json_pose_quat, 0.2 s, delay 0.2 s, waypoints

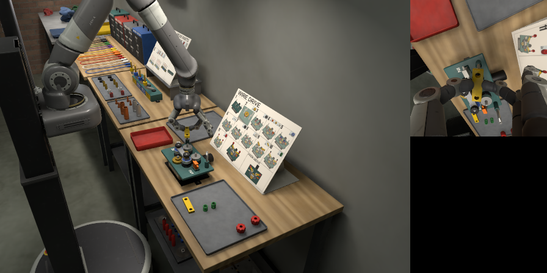R 500 -117 153, -1 0 -100, 91 -41 -1, 14, tips 0 -21 159, 30 102 174, 0 16 160, -30 99 175. Base. Camera -6 -1231 863, 40 75 -52, 89 -47 1
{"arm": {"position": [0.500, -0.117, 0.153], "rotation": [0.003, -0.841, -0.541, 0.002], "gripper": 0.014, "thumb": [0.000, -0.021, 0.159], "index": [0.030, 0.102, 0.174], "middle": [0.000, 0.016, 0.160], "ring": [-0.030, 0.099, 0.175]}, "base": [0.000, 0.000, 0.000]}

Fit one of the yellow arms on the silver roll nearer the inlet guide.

{"arm": {"position": [0.501, -0.118, 0.132], "rotation": [0.004, -0.841, -0.541, 0.003], "gripper": 0.000, "thumb": [0.000, -0.010, 0.153], "index": [0.030, 0.109, 0.169], "middle": [0.000, -0.001, 0.151], "ring": [-0.030, 0.098, 0.175]}}
